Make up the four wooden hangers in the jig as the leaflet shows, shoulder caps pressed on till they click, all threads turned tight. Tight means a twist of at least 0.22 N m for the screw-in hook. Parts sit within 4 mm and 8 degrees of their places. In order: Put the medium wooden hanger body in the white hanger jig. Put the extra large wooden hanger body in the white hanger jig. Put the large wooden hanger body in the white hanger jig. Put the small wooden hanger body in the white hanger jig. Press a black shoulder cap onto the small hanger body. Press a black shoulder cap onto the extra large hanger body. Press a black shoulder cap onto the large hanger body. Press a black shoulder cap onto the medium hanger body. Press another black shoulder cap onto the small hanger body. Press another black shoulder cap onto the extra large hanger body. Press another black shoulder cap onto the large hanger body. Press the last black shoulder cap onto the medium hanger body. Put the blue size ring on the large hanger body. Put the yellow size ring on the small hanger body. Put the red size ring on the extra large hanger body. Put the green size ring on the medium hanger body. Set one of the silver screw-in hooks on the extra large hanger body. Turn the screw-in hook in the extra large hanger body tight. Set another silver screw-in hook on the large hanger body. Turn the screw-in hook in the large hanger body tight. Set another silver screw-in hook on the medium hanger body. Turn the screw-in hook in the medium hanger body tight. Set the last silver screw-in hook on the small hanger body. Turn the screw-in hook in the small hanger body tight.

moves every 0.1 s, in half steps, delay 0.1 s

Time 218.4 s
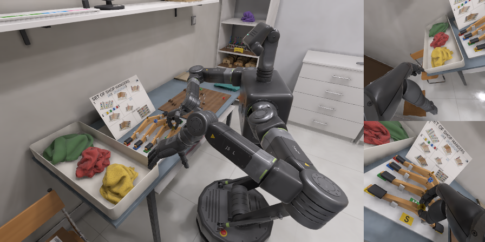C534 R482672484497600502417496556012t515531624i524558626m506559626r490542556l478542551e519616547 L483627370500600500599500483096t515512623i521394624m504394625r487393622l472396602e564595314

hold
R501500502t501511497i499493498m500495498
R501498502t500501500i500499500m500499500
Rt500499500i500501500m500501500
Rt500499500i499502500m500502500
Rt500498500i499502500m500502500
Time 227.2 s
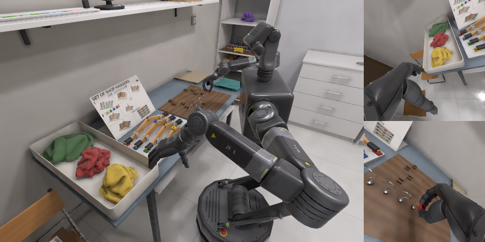C534 R542664589500600500417500556013t516532624i524559625m506561625r490542556l478542551e640599568 L483627370500600500599500483096t515512623i521394624m504394625r487393622l472396602e564595314

R408498434
R408498434
R411498435
R412498432
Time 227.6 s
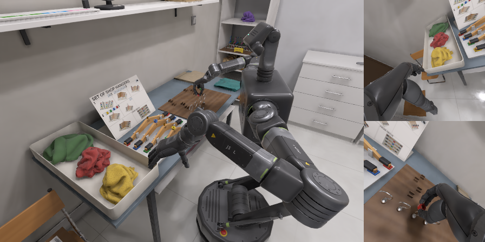C534 R523664575500600500417500556013t516532624i524559625m506561625r490542556l478542551e622602580 L483627370500600500599500483096t515512623i521394624m504394625r487393622l472396602e564595314

R410498433
R411498435
R411500435
R410500433
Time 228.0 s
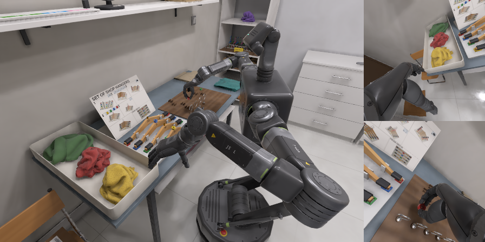C534 R504664561500600500417500556013t516532624i524559625m506561625r490542556l478542551e597605586 L483627370500600500599500483096t515512623i521394624m504394625r487393622l472396602e564595314

R411498435e378500492
R411498435e381496483
R411496435e384502473
R413498434e391508466
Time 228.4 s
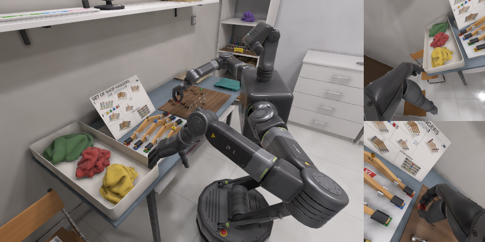C534 R486664547500600500417500556013t516532624i524559625m506561625r490542556l478542551e570605585 L483627370500600500599500483096t515512623i521394624m504394625r487393622l472396602e564594314

R412498432e392506456
R413498434t500518493r500501500e396500448
R413498434
R412496437
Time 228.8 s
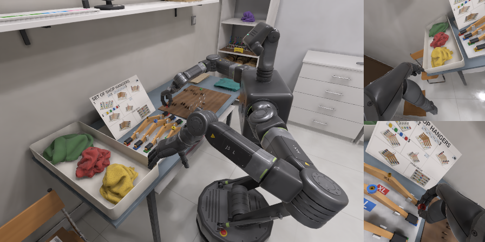C534 R467664533501600500417501556013t515532624i524559625m506561625r490543556l478542551e547607576 L483627370500600500599500483096t515512623i521394624m504394625r487393622l472396602e564595314

R412498437
R414498435
R421498438
R430498448
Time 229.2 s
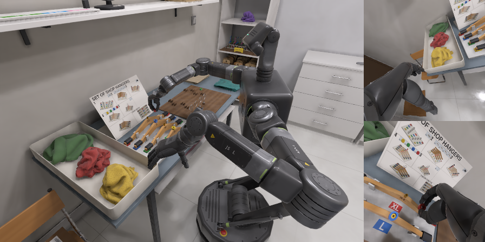C534 R449664519501600500417501556013t515532624i524559625m506561625r490543556l478542551e529608562 L483627370500600500599500483096t515512623i521394624m504394625r487393622l472396602e564595314

R448502463
R471510479e477500467
R488510494
R497504499m500489495
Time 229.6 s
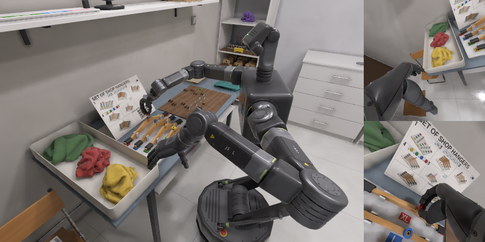C534 R439665512501600500417501556013t515532624i524559625m506561625r490543556l478542551e520609550 L483627370500600500599500483096t515512623i521394624m504394625r487393622l472396602e564595314

hold
hold
hold
hold
R502498503
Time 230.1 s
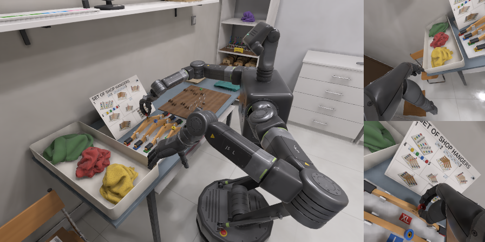C534 R439665512500600500417500556013t515532624i524559625m507561625r490543556l478542551e520609550 L483627370500600500599500483096t515512623i521394624m504394625r487393622l472396602e564594314

R505498504
R505498504
hold
Rt502518494
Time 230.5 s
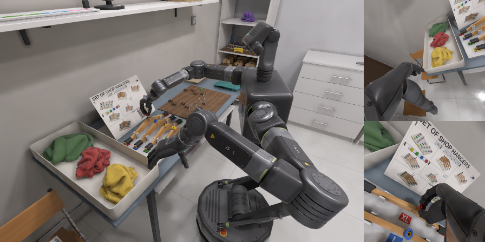C534 R439665512500600500417500556013t515532624i524559625m507561625r490543556l478542551e520609550 L483627370500600500599500483096t515512623i521394624m504394625r487393622l472396602e564594314

hold
hold
R501500502
R502504503502500503500
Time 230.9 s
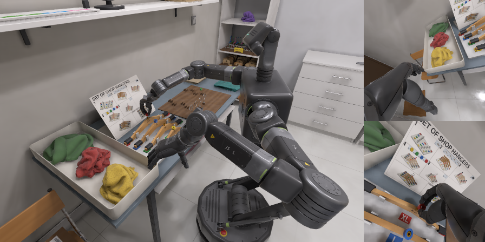C534 R439665512500600500417500556013t515532624i524559625m507561625r490543556l478542551e520609550 L483627370500600500599500483096t515512623i521394624m504394625r487393622l472396602e564594314

R504508502
R503510501502500503500
R501510502502500503500
R503510501
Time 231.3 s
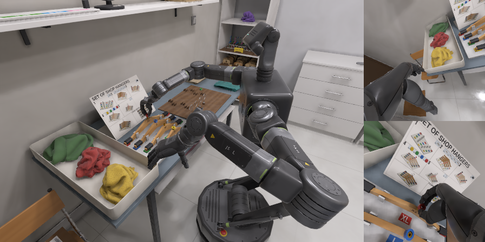C534 R439667512498600502417498556013t515532624i524559625m507561625r490543556l478542551e520610550 L483627370500600500599500483096t515512623i521394624m504394625r487393622l472396602e564594314

R501510502
R501510502
R501510502
R501510502
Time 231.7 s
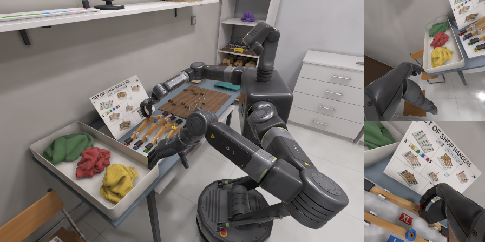C534 R439670512498600502417497556013t515532624i524559625m507561625r490543556l478542551e520611550 L483627370500600500599500483096t515512623i521394624m504394625r487393622l472396602e564594314

R501510502
R503508501m499488494
R503504501
hold
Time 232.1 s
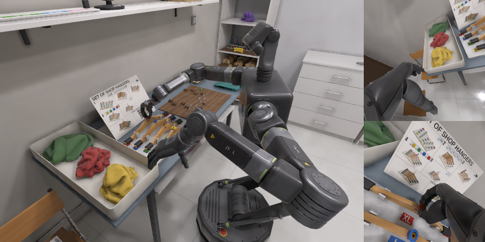C534 R439672512498600502417497556013t515532624i524559625m507561625r490543556l478542551e520612550 L483627370500600500599500483096t515512623i521394624m504394625r487393622l472396602e564594314

hold
R501498502t501510497i499496498m500494497
R501496502t500501500i500499500m500499500
Rt500499500i500501500m500501500
R501496502t500499500i500502500m500502500
